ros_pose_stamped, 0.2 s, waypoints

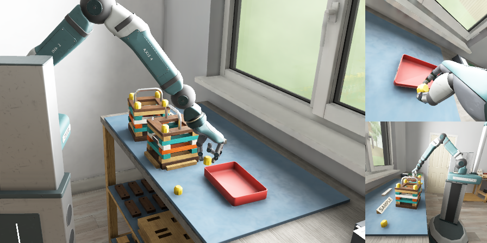R 38 -565 119, 6 11 -99, -14 -98 -12, 12, tips 15 27 124, 16 64 125, 6 44 63. Base. Camera -1079 -396 714, 92 -7 -38, -6 -100 3
pose: {position: {x: 0.0380, y: -0.5651, z: 0.1187}, orientation: {x: -0.995, y: 0.074, z: -0.028, w: 0.059}}
gripper: {position: 0.0121}
thumb: {thumb_x: 0.0147, thumb_y: 0.0272, thumb_z: 0.1243}
index: {index_x: 0.0157, index_y: 0.0642, index_z: 0.1250}
middle: {middle_x: 0.0064, middle_y: 0.0444, middle_z: 0.0630}
base: {forward: 0.0000, left: 0.0000, turn_left: 0.000}

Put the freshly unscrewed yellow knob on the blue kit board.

pose: {position: {x: -0.0090, y: -0.5636, z: 0.0959}, orientation: {x: -0.991, y: 0.113, z: -0.030, w: 0.058}}
gripper: {position: 0.0000}
thumb: {thumb_x: 0.0155, thumb_y: 0.0368, thumb_z: 0.1222}
index: {index_x: 0.0166, index_y: 0.0563, index_z: 0.1229}
middle: {middle_x: 0.0063, middle_y: 0.0439, middle_z: 0.0636}
base: {forward: 0.0001, left: 0.0000, turn_left: 0.000}
